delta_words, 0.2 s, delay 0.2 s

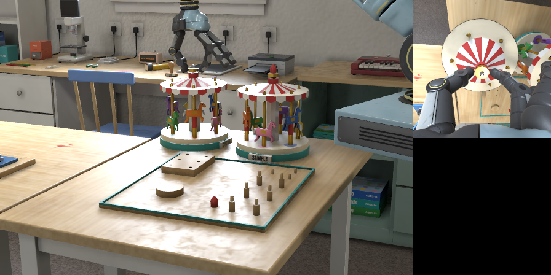R -46 322 2073, 5 100 -2, 92 -5 -39, 35, tips 0 -30 176, 30 121 159, 0 28 178, -30 121 160. Base. Camera 575, 0 26 97, 100 1 0

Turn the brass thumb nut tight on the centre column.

R up 1 ccw 42t500500500i500503498m500500500r500503498 B500500500
